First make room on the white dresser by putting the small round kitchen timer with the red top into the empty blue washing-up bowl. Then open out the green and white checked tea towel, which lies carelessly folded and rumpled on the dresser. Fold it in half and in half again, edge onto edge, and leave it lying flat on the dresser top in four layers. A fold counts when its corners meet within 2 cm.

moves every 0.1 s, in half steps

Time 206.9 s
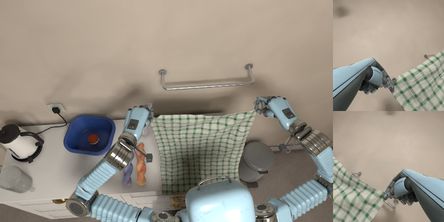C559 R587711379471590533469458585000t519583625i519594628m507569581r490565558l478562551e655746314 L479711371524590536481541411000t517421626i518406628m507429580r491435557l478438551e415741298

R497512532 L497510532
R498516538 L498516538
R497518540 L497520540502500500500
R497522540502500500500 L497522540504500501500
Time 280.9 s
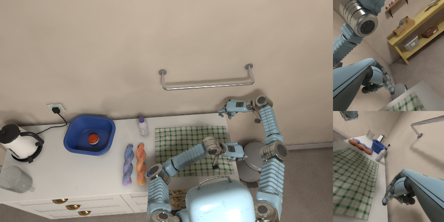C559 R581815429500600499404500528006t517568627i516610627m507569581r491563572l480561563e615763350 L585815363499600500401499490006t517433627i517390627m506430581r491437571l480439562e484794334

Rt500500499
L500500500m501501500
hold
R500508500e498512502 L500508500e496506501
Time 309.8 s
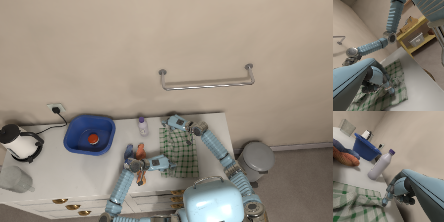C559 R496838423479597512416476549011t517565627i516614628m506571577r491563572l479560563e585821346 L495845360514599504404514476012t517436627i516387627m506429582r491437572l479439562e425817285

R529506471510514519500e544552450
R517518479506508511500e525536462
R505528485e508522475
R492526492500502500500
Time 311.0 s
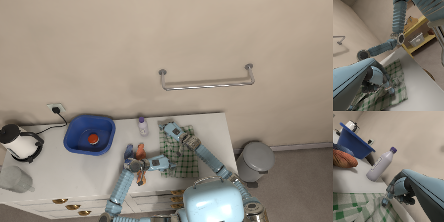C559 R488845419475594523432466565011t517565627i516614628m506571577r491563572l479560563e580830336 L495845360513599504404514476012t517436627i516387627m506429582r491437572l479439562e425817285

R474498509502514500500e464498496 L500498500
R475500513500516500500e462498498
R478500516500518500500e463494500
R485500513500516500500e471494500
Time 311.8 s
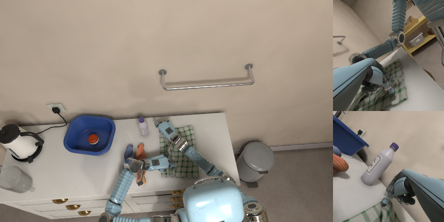C559 R481845424479594527445466576011t517565627i516614628m506571577r491563572l479560563e569828336 L495845360514599504404514476012t517436627i516387627m506429582r491437572l479439562e425817286

hold
hold
hold
R502498500
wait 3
R500488502 L498500498501500504500
R499476504e506486518 L493502496504498509500
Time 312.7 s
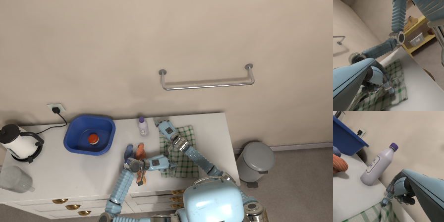C559 R481844424479594527445466576011t517565627i516614628m506571577r491563572l479560563e569828337 L495845360512599504404513476012t517436627i516387627m506429582r491437572l479439562e425817285

R505462503500498498500e524476532 L486502497507498514500
R518454502497496497500e540466543 L482504496508496518500
R541446501493490494500e561454550 L480504496510496521500
R560444499490486492500e569458542 L480502498512494521500
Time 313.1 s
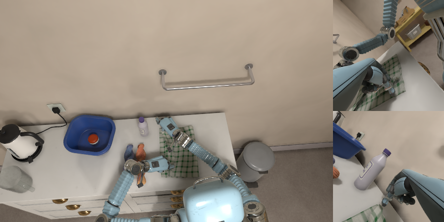C559 R485834425481595524441469575011t517565627i516614628m506571577r491563572l479560563e578821345 L490846359499599510403502474012t517436627i516387627m506429582r491437572l479439562e422813283

R575448494488484491500e572466528 L482502500514494521500
R586458490490484492500e580470520 L483502504515492518500
R593472486492482492500 L487502512513494513500
R598486483493482492500 L496502520510496508500
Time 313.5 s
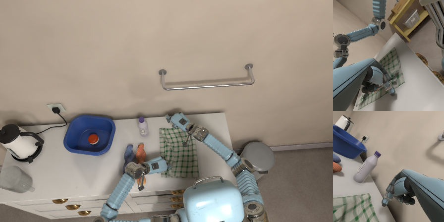C559 R503825422485598515431478569011t517565627i516614628m506571577r491563572l479560563e595814350 L486846361486597520405492469012t517436627i516387627m506429582r491437572l479439562e421810280

R602492483493482492500 L501502525509496506500
R602492481492482492500 L502500527509496504500
R600492481491482494500 L502498527512496503500
R598492481493484494500 L502500527512496503500
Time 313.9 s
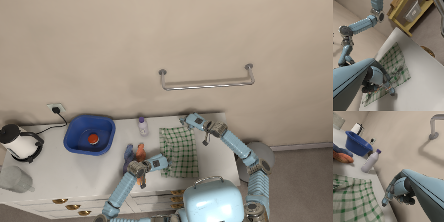C559 R525824418488599509422485560011t517565627i516614628m506571577r491563572l479560563e614810347 L486846367482595527407492465012t517436627i516387627m506429582r491437572l479439562e422812283

R592492483493484492500 L502502527509496504500
R581494485495486493500 L502500527509496504500
R560496489495490497500 L500500529
R538498494497494497500 L500500529502496500500
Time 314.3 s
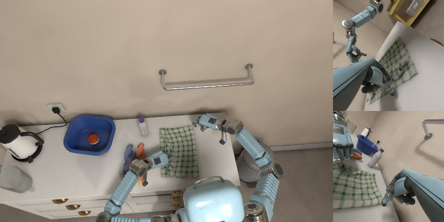C559 R542822414491600505416490553011t517565627i516614628m506571577r491563572l479560563e625805342 L486846374479592532408492463012t517436627i516387627m506429582r491437572l479439562e423814286

R519500498 L499500531
L499500531500496500500
L500500529500496500500
L500498529502496500500
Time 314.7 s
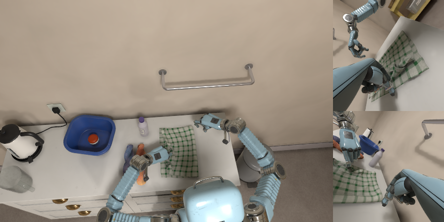C559 R545822414493600504415491552011t517565627i516614628m506571577r491563572l479560563e627805342 L486846380478592531409492460012t517436627i516387627m506429582r491437572l479439562e425815291

L499498531502494500500
L500500529
L500500529500496500500
L500498529500496500500
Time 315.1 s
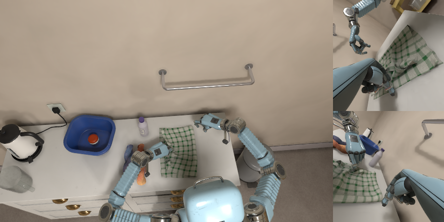C559 R545822414493600504415492552011t517565627i516614628m506571577r491563572l479560563e627805342 L486847386477592531410492457012t517436627i516387627m506429582r491437572l479439562e427816296

L499498531500496500500
L498500528500496500500
L499500524502496500500
L500498520
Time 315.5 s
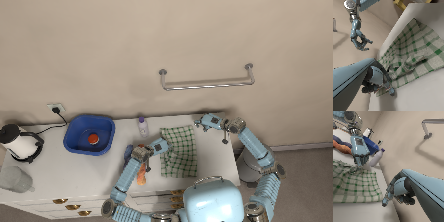C559 R545822414493600504415492552011t517565627i516614628m506571577r491563572l479560563e627805342 L485846393476592530412492454012t517436627i516387627m506429582r491437572l479439562e429816301

L499498512500498500500
L499500504
hold
hold
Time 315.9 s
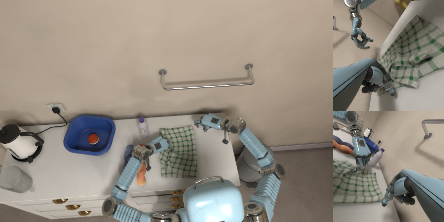C559 R545822414493600504415491552011t517565627i516614628m506571577r491563572l479560563e627805342 L485846395475592529412492453012t517436627i516387627m506429582r491437572l479439562e429816303

hold
R487500503500498502500 L500492500498500498500
R472502508502498502500 L497482497495498495500
R447506517505500505500 L491470494492498490500
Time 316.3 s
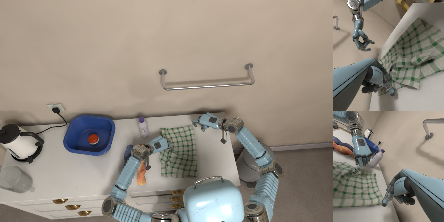C559 R540822416491599505415490551011t517565627i516614628m506571577r491563572l479560563e624805343 L485844394478594527412493453012t517436627i516387627m506429582r491437572l479439562e429815303

R428508521505500507500 L490462492488496487500t500496499i500505500
R417512523506500510500 L492470492488494489500
R417514525508500510500 L493480492489494494500t500496499i500505500e498496502
R417516525508500510500 L496488491491494496500t499495502i500505500
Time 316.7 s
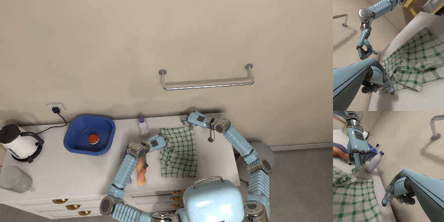C559 R525825420485599508415483550011t517565627i516614628m506571577r491563572l479560563e612809348 L483839392483597519414495450006t517433626i516391627m507430582r491437572l479439562e427813304

R417516525506500510500 L498488489493492494500t499495500i500505500
R417518525506500511500 L496490489493492494500t499495499i500505500
R417518525508500512500 L497492487491494496500t499497498i500505500
R422520522508502510500 L496496489491494496500t499497499i500505500
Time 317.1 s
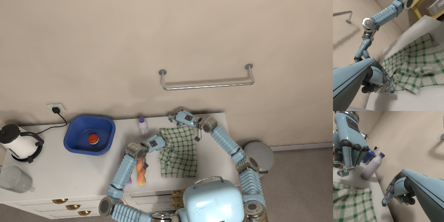C559 R504829427477596513417473549011t517565627i516614628m506571577r491563572l479560563e598811351 L483836390486598512416495445000t517428627i517395628m507430581r491437572l479439562e427812303

R429520517508502510500 L494498489493494496500i500505500
R440520511 L494502482493494496500i501505500
R451516508 L493504476491494496500t500499500i501505500
R458516505 L491510474491494496500t500502502i501505500
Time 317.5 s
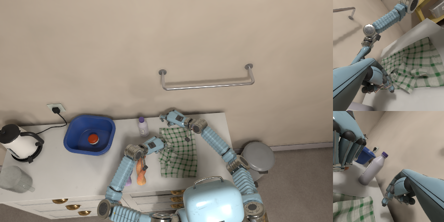C559 R491833430474595515418470549011t517565627i516614628m506571577r491563572l479560563e586812352 L481837385489599505419494442000t518427627i518399628m507431582r491437572l479439562e425811300

R460520504 L491514474491494496500t499504502i500505500
R460520504 L491516474491492496500t499504501i500505500
R460518504 L491516474491494496500i501505500m499499500
R467516501 L491514476491496496500t499499499i501503499m499500498r500500498l501500500
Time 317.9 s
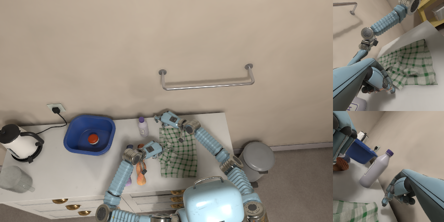C559 R482838430474595515418470549011t517565627i516614628m506571577r491563572l479560563e577811353 L479841379492600498422492438000t517430628i518404628m506431582r491437572l480439562e424812295

R475512501 L494510482493496496500t499495498i500503499m499499500r500500499l501500501
R487508501 L498506489t499490498i500502500
hold
L500500500i501502500
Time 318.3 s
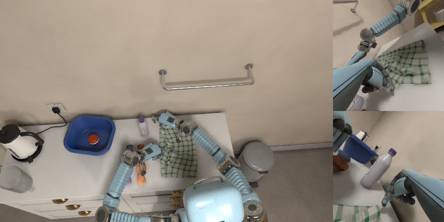C559 R480839431474595515418469549011t517565627i516614628m506571577r491563572l479560563e574810352 L479842377493600495422492437000t517424627i519404628m506430581r491437571l480439562e423812292

Lt500501500m499501500
Lt499501500
R500500498 Lt499494498
R501508496 L500506498t499501500
R501516494 L501512496
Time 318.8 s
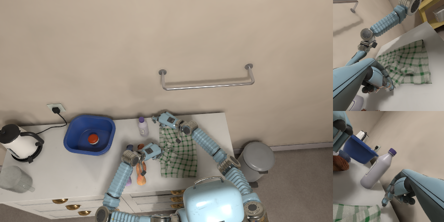C559 R480840430474595516418469549011t517565627i516614628m506571577r491563572l479560563e574811352 L479842377493600495422492438000t517422626i520406628m505430581r491437571l480439563e423812292

R500522492 L501516496i501500500
R500522492 L501518496t500501500m499500500
R501520494 L501518496t500496499
R501516496 L500514498t500495499
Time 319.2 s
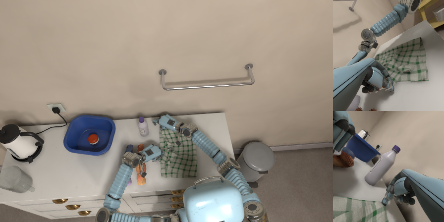C559 R480844429474595516418469549011t517565627i516614628m506571577r491563572l479560563e574813351 L479846376493600495422492438000t517425627i521406628m504431581r491437571l480439563e424814291

R498512498 L500512500
R498510500 L500512500t500503500i500503500m501500500
R500506500 Lt499502500i499504500
Lt500496499i499504500
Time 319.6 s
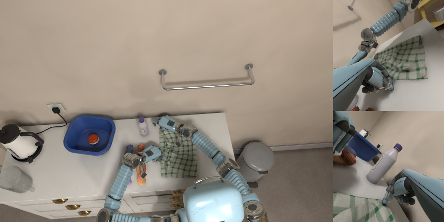C559 R480846429474595516418469549011t517565627i516614628m506571577r491563572l479560563e573814350 L479849376493600495422492437000t517423626i521408628m505431581r491437571l480439563e425815290

Lt500498500m501500500
R500502500 Lt499499500
Rt498500500 Lt499502500i499502500
L500500498t499493498m501501500
L500500490
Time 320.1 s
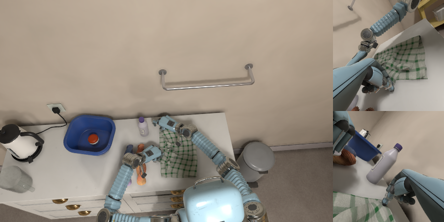C559 R480847429474595516418469549011t517565627i516614628m506571577r491563572l479560563e573814350 L479849376493600495422492438000t517424627i519409628m506430581r491437571l480439563e424815290

Rt497499500 L500500482
L499500477t499494498
L497500475t499494498
L498500473
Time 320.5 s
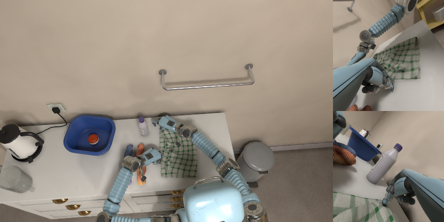C559 R479847429474595515418469549011t517565627i516614628m506571577r491563572l479560563e573814350 L478849371493600495422492437000t517421627i519408628m506430581r491437571l480439563e423814286

L500500473
L502500474
L502500472
L502502472t499496499i500505498m501502500
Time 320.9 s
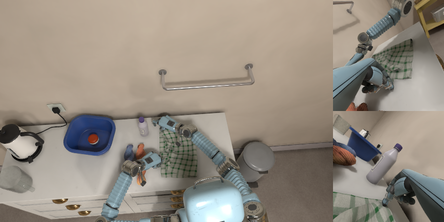C559 R480846429474595515418469549011t516564627i516614628m506571577r491563572l479560563e573814350 L478849365493600495422492437000t517420626i519408628m506429581r491437571l480439563e422813280

L502502474t500490496i502512495m501502497r500500497l500500497
L502500474t500484493i503519492m501501496r500501496
Rt497500500 L504500474t500482492i503519492l501500496
L503500476m500501496r500500496l501500497
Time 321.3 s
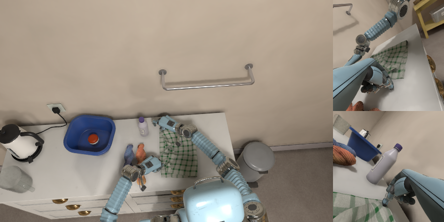C559 R480846429474595515418469549011t516565627i516614628m506571577r491563572l479560563e573814350 L479849360493600495422492437000t518420626i520410627m507429581r491438568l479439559e422812274

Rt497500499 L502500480r500500496l501500497
Rm501499502 L503498488t499504501i499500500m500501501r499499504l500500505
L501500496t499498499i498496500
Li499496501
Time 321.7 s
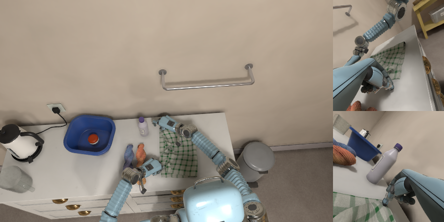C559 R480847429474595516418469549010t516565627i516614628m506571577r491563572l479560563e573814350 L479849357493600495422492437000t518421626i519408627m506431582r490438570l479439561e421812271

Lt498503500
Lt498507500
hold
Lt498504501
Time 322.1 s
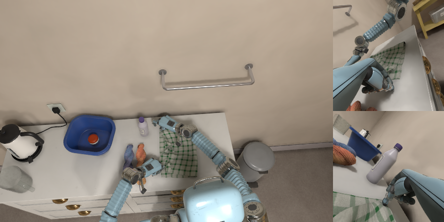C559 R480847429474595516418470549010t516566626i516614628m506571578r491563572l479560563e573814350 L479849357493600495422492438000t517425626i519406628m506431582r490437572l479439563e421812272

Lm499500500
Rt497498500 L502494500498498502500t499497500
L502484502497498505500t499495499
L501478515496500507500t500494499i501500500
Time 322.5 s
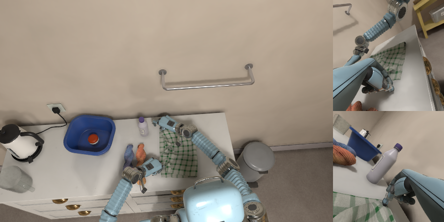C559 R480847429474595516418469549010t516565627i516614628m506570578r491563572l479560563e573814350 L479847357492599494423490437000t516425627i519406628m506430582r490437572l479439563e421811273

Rt498498500m501499502 L500480527495502505500
L500484539t499496499
L500490545t499501499
L501494541t499503499
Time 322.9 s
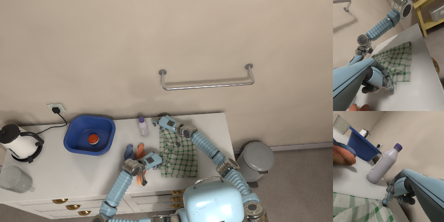C559 R480847429474595516418469549011t516564627i516614628m507570578r491563572l479560563e573814350 L479844363489599491423486438000t516423627i520405628m505430582r490437572l479439563e420809284

L501496533
Rm500500502 L500498518t499497500
L500498508t499497500
hold
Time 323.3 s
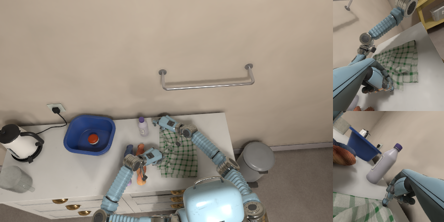C559 R480847429474595516418469549011t516564627i516614628m506570579r491563572l479560563e573814350 L479843369490599491423486438000t516424627i520406628m505430582r490437572l479439563e421810288

Lt499500500i499500500
Rt498499500 L500500498
L497502493t499496499
Rt498500500 L495508485t500495499
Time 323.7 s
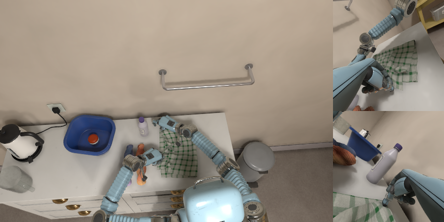C559 R480847429474595516418469549011t516564627i516614628m506570579r491563572l479560563e573814350 L479844368489599491423486438000t516424627i519405628m506430582r490437572l479439563e421810287

L495512476t499498499e500506473
L494514472t499502499e501506469
L495516478i500500499e500504473
L496516489500500502500t500498500i501500500e501504486
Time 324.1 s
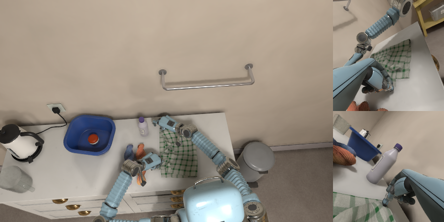C559 R480847429474595516418469549010t516565627i516614628m506570579r491563572l479560563e573814350 L478847364489599492423487438000t516424626i519405628m506431581r490437572l479439563e421811281

L499512496t500496500i501500500m499500500
hold
Lt499500500m500501500
Lt499503500
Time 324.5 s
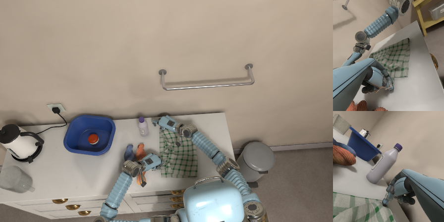C559 R480847429474595516418470549010t516565627i516614628m506570579r491563572l479560563e573814350 L477848363489599491423486438000t516423627i520405628m505430582r490437572l479439563e421811280

hold
hold
Lt499496499i499500500
L502502500
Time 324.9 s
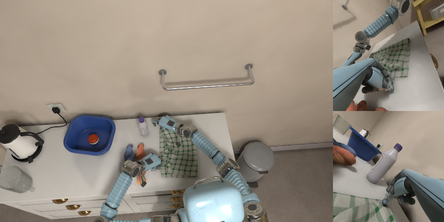C559 R480847429474595516418469549010t516565627i516614628m506570579r491563572l479560563e573814350 L477848363489599491423486438000t516424626i520405628m505431582r490437572l479439563e421811281

Rt499500499 L503504497
L502504490i500504500m501500500
L503502486m501501500
L503504484t500498500i500504500
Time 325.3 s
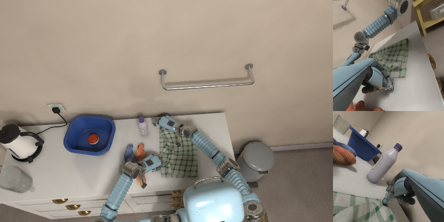C559 R480847429474595516418470549009t516566626i516614628m506570579r491563572l479560563e573814350 L478849361489599491423486438000t517422626i520408628m506430582r490437572l479439563e421811279

L504504482t500496498i501506497m501501498r500500498l501500498
Rt498497500 L504504482t500489495i501513494m501501496r500500496l501500496
L504504482t500484493i502517492
L504504482t500486494m501501496r500500496l501500496
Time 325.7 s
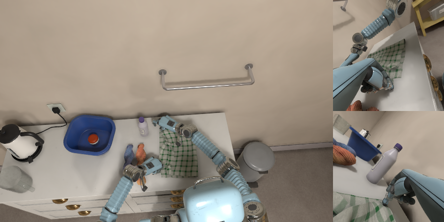C559 R480847429474595516418469549010t516565626i516614628m506570580r491563572l479560563e573814350 L479849358489599491423486438000t517421626i519410626m507430580r490437569l479439559e421811276

L504504482i503516494m501501496r500500496l501500497
Rt499498500m501499502 L505504485r500500496l501500497
L505506485r500500496l500500497
L505506485m500501496r500500496l500500497
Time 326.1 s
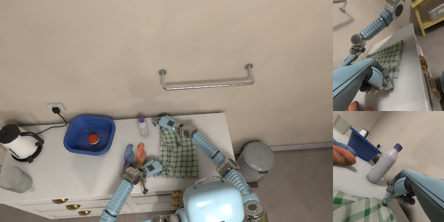C559 R480847429474595516418469549010t516565627i516614628m507569580r491563572l479560563e573814350 L480849354489599492423486438000t517421626i519411626m507430580r491438563l479438555e421811273

Rt499498500 L503506488r500500496l500500497
Lr499500497l500499497
Lm501501496r499499497l500499497
Rt498498500
Lr500498498
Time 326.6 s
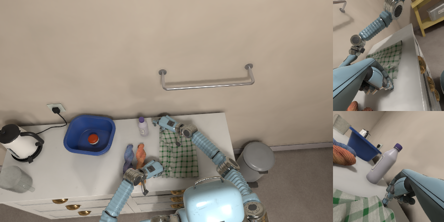C559 R480847429474595516418469549010t517564627i516614628m507569580r491563572l479560563e573814350 L480849354489599492423486438000t517421626i519411626m507429580r490438559l478437551e421811272

R500496500 L500498498
R500486500 L500488498t501486494m500501497
R504476499 L502478500t501488496i502511496r499499501l501501501
R508468500t499501500 L503472503500502500500t499501500i499497499m501502499r500500502l501502504
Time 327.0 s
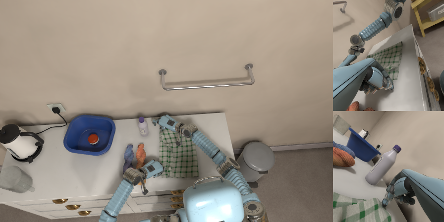C559 R480844429474595516418470549011t517563627i516614628m507569580r491563572l479560563e574813351 L480847353489599491423486438000t517420626i520410626m506429580r490436558l478437551e420809272

R524464501498498498500 L506470510500506500500t499511501i498481501m501502501r500501507l501501506
R544462504497498495500 L508472518500512500500t499513501i497479501r500501511l501501509
R558460505495498495500t499501500 L513474523498516500500t498512501i497482501m500501501
R567460504495496493500 L515474526498518502500t499507500r500500506l501500505
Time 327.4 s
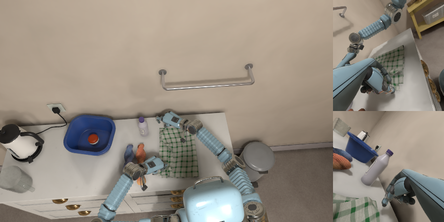C559 R488836429476596514417473549010t517565627i516614628m507569580r491563572l479560563e582811353 L482841357488599492418485444005t516432627i518390627m507431581r491437569l479439561e419807280

R567460502495496493500 L516476528500520502500
R567464500495496493500t499500500m500500501 L516480528500520500500t500501500r500500502
R575470496495496493500 L521484535500518500500t500501499
R584476492495496493500t500499500m499500501 L525488544500514502500t500497498
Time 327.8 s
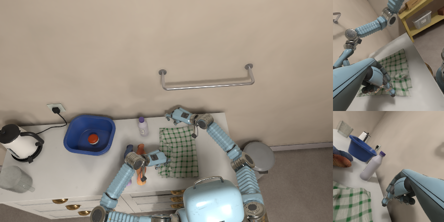C559 R502829430481598511415478547010t517565627i516614628m507569580r491563572l479560563e593808354 L485837363486599493412485456013t516438628i516387627m507430582r491437571l479439563e420806293

R591484487495496493500 L532494552500514502500
R596490482493496492500 L535500557500514500500
R599494479494496490500m500500501 L536502561500514500500
R601494479496496491500 L536502561500514502500
